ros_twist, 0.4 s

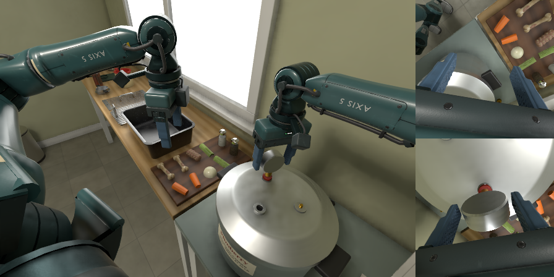R 476 111 1077, 0 1 -100, -75 67 1, 74. L 361 332 1149, 1 0 -100, 90 43 1, 78. Base. Head 35 38. Camera 100 49 1419, 65 45 -61, 57 -82 0

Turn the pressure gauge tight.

right_twist: {linear: {x: 0.001, y: -0.001, z: 0.001}, angular: {x: -0.01, y: 0.01, z: 0.03}}
right_gripper: {position: 0.054}
left_twist: {linear: {x: 0.000, y: 0.000, z: 0.000}, angular: {x: 0.00, y: 0.00, z: 0.00}}
left_gripper: {position: 0.078}
cmd_vel: {linear: {x: 0.000, y: 0.000}, angular: {z: 0.000}}
head: {pan: 0.00, tilt: 0.00}
